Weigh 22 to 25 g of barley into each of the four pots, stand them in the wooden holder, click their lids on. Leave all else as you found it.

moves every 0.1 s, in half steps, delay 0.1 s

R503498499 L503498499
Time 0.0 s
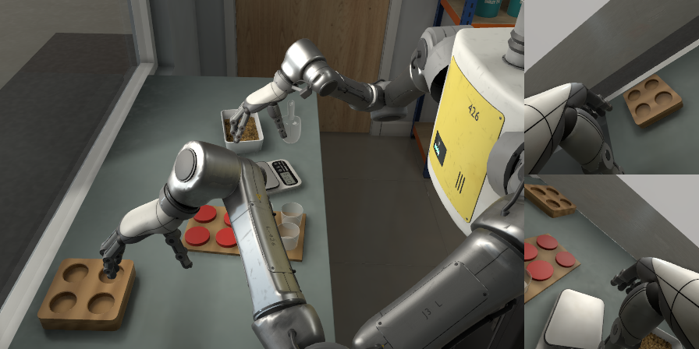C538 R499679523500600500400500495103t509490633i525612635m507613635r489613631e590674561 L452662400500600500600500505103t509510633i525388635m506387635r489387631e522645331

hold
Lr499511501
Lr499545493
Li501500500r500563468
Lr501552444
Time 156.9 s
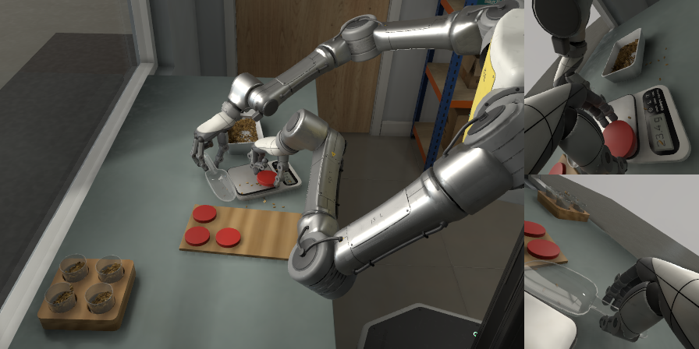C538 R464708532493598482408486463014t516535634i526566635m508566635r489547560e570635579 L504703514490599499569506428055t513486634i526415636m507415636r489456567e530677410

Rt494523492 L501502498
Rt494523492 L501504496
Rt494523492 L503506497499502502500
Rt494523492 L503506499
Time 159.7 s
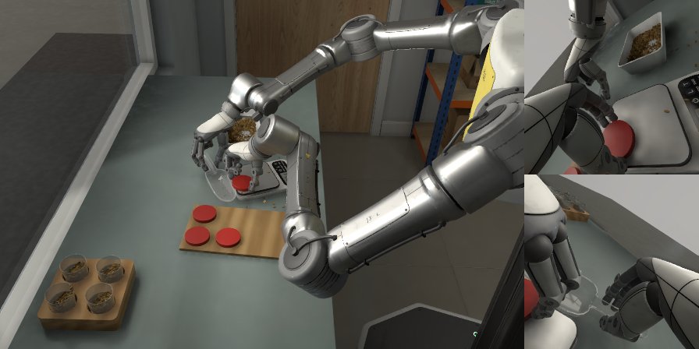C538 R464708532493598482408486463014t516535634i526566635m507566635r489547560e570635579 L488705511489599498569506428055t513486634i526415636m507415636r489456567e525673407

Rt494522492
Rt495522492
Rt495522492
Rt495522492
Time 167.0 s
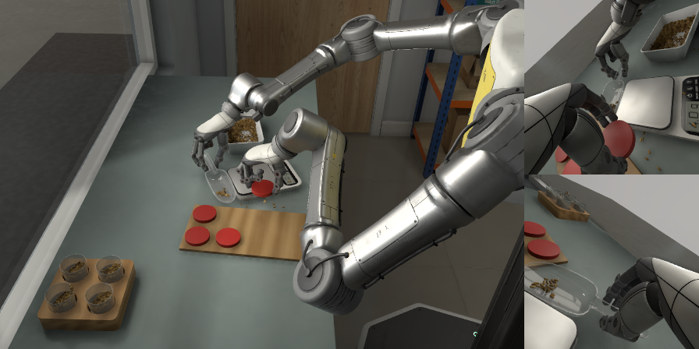C538 R464708532493598482408486463015t516535634i526566635m507566635r489547560e570635579 L501696495500600500589500455055t513486634i526415636m507415636r489456567e532679402

Rt495523492
Rt495523492
Rt495523492
Rt495523492
Rt495523492
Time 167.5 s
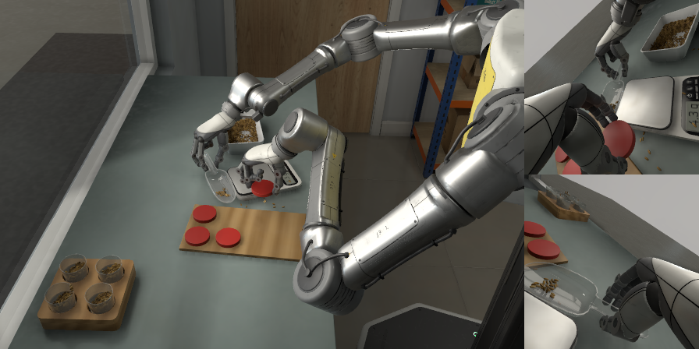C538 R464708532493598482408486463015t516535634i526566635m507566635r489547560e570635579 L501696495500600500589500455055t513486634i526415636m507415636r489456567e532679402

Rt495523492
Rt495523492
Rt495523492m499490496
Rt495523492
Rt495523492
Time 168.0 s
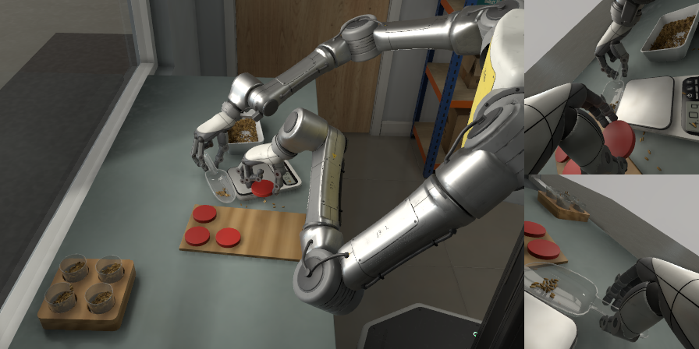C538 R464708532493598482408486463014t516535634i526566635m507566635r489547560e570635579 L501696495500600500589500455055t513486634i526415636m507415636r489456567e532679402

Rt495523492
Rt495523492
Rt495523492
Rt495523492
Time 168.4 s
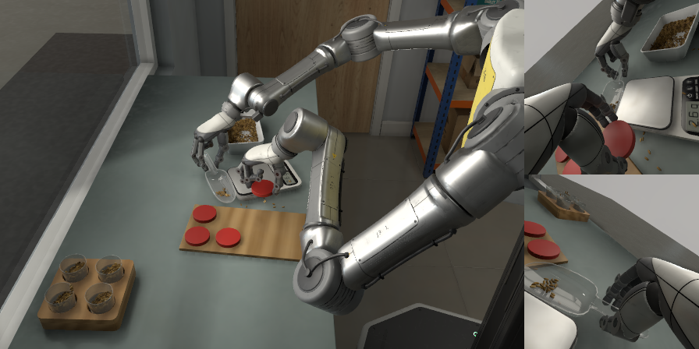C538 R464708532493598482408486463014t516535634i526566635m507566635r489547560e570635579 L501696495500600500589500455055t513486634i526415636m507415636r489456567e532679402

Rt495523492
Rt495523492
Rt495523492
Rt494523492
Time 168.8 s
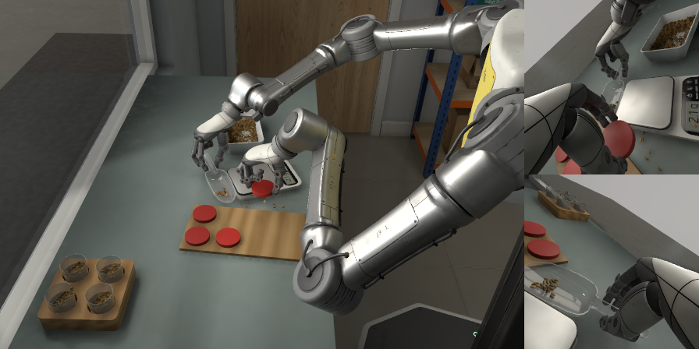C538 R464708532493598482408486463014t516535634i526566635m507566635r489547560e570635579 L501696495500600500589500455055t513486634i526415636m507415636r489456567e532679402

Rt494523492
Rt494523492
Rt494523492
Rt494523492
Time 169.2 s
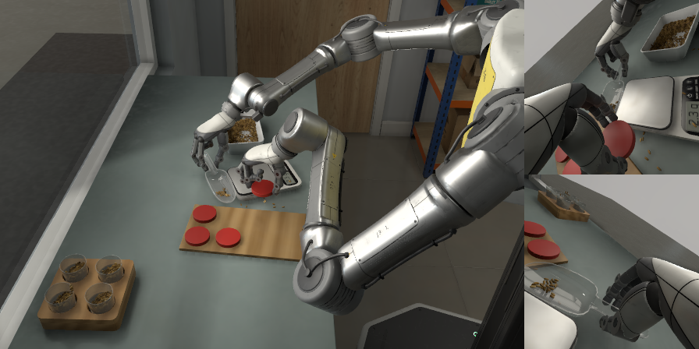C538 R464708532493598482408486463015t516535634i526566635m507566635r489547560e570635579 L501696495500600500589500455055t513486634i526415636m507415636r489456567e532679402

Rt494523492
Rt494523492
Rt494523492
Rt494523492
